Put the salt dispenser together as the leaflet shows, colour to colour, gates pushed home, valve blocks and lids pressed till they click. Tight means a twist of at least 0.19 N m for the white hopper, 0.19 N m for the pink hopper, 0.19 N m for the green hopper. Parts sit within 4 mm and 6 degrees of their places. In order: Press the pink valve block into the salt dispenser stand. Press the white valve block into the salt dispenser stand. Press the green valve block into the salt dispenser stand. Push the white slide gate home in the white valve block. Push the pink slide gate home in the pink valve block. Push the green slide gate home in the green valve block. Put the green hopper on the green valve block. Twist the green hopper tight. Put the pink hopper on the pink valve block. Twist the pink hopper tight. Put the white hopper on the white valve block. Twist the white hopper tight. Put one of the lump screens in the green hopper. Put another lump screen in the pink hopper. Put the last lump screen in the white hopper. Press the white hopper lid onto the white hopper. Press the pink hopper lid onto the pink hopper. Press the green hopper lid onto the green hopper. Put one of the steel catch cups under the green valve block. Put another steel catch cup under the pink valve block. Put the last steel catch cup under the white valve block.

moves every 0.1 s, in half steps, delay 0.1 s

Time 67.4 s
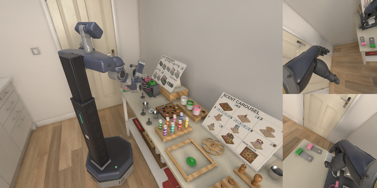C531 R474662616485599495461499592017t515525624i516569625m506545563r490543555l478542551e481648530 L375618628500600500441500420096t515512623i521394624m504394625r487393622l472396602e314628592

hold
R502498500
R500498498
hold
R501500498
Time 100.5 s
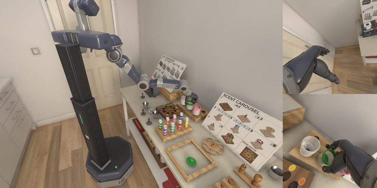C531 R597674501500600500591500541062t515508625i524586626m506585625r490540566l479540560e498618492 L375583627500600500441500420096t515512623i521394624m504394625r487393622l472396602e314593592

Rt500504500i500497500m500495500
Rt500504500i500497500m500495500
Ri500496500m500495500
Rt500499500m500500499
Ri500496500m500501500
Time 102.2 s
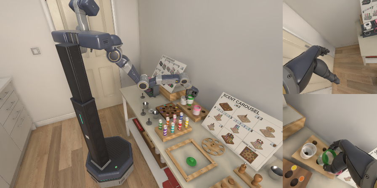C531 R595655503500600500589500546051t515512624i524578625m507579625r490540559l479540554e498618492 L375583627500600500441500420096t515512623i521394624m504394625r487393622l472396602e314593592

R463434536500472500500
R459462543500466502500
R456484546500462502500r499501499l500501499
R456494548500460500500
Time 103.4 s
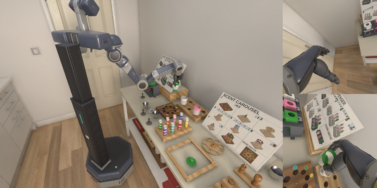C531 R567640533500600500528500596051t515513624i524578625m507579625r490542556l478542551e495620497 L375583627500600500441500420096t515512623i521394624m504394625r487393622l472396602e314593592

R456492548500462500500
R456492546500464500500
R456492546500464500500t503523496r500501499
R456494548500462502500
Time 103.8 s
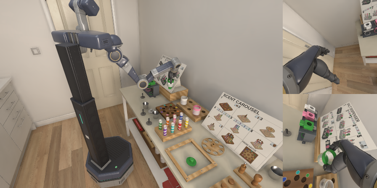C531 R558639544501600500499500600051t515513624i524578625m507579625r490542556l478542551e495619499 L375583627500600500441500420096t515512623i521394624m504394625r487393622l472396602e314593592

R456494548500462502500
R456494546500464500500
R454492546502462500500
R456492546502462501500
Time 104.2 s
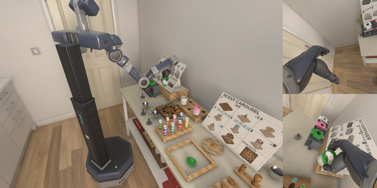C531 R548638555501600500470501596051t516513624i524578625m507578625r490543556l478542551e496617504 L375583627500600500441500420096t515512623i521394624m504394625r487393622l472396602e314593592

R456494546500464502500
R456494548500464500500
R454494548500462500500
R456492546500462500500
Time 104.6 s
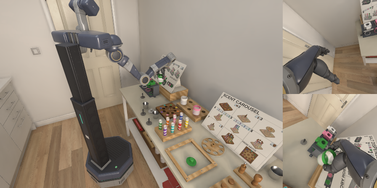C531 R538637566500600500444500583051t516513624i524578625m507578625r490543556l478542551e497614509 L375583627500600500441500420096t515512623i521394624m504394625r487393622l472396602e314593592

R456492546500464500500
R456492546500464500500
R456494546500462500500
R457494545502464500500
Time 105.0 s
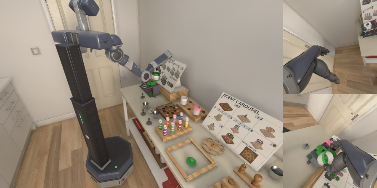C531 R528635577501600500423501563051t516513624i524578625m507578625r490543556l478542551e498610517 L375583627500600500441500420096t515512623i521394624m504394625r487393622l472396602e314593592

R461496542502468501500
R472510527500478502500
R484524512500488500500
R494518501
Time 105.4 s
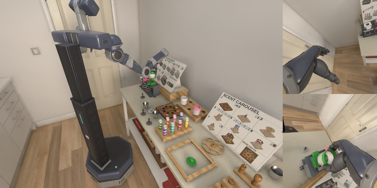C531 R520637585500600500411500546051t516513624i524578625m507578625r490543556l478542551e498607522 L375583628500600500441500420096t515512623i521394624m504394625r487393622l472396602e314593592

R500506498
hold
hold
Rt500523496
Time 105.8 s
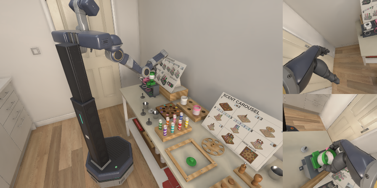C531 R520639585500600500411500545051t516513624i524578625m507578625r490543556l478542551e498607522 L375583627500600500441500420096t515512623i521394624m504394625r487393622l472396602e314593592

hold
R501498496
hold
hold
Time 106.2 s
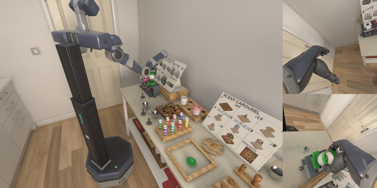C531 R520638585500600500411500545051t515513624i524578625m507579625r490543556l478542551e498607522 L375583628500600500441500420096t515512623i521394624m504394625r487393622l472396602e314593592

R499498496500498500500
hold
hold
R499500496
R499502496501500498500
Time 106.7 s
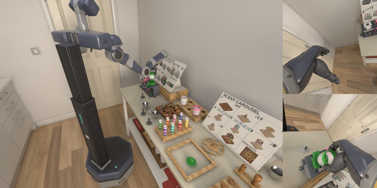C531 R520638585500600500410500544051t515513624i524578625m507579625r490543556l478542551e498607522 L375583628500600500441500420096t515512623i521394624m504394625r487393622l472396602e314593592

R497504497501500496500
R497504497501500496500
R497504497t503523496
R497506497501500498500
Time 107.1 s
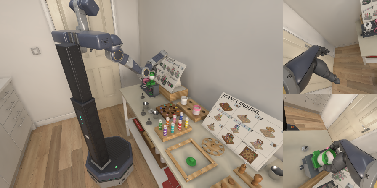C531 R520640585503600501410502544051t515513624i524578625m507579625r490543556l478542551e497608521 L375583627500600500441500420096t515512623i521394624m504394625r487393622l472396602e314593592

R497508497
R499508496
R500506498
R500506498
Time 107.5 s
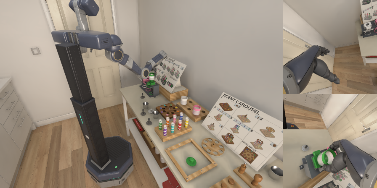C531 R520641585504600501410503544051t516513624i524578625m507579625r490543556l478542551e496609520 L375583628500600500441500420096t515512623i521394624m504394625r487393622l472396602e314593592

hold
hold
R499500496500526500500
R499500496502556501500
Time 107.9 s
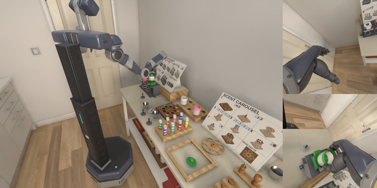C531 R520642585504600501412503547051t516513624i524578625m507579625r490543556l478542551e495611519 L375583628500600500441500420096t515512623i521394624m504394625r487393622l472396602e314593592

R499500496504578501500
R499502496504594501500
R499502496504602501500
R500502498504602501500
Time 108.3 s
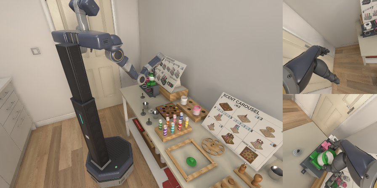C531 R520642585504600501456501590051t515513624i524578625m507579625r490543556l478542551e483623511 L375583627500600500441500420096t515512623i521394624m504394625r487393622l472396602e314593592

R500502498504602501500
R499502496504604501500
R499502496504604501500
R499502496504602501500
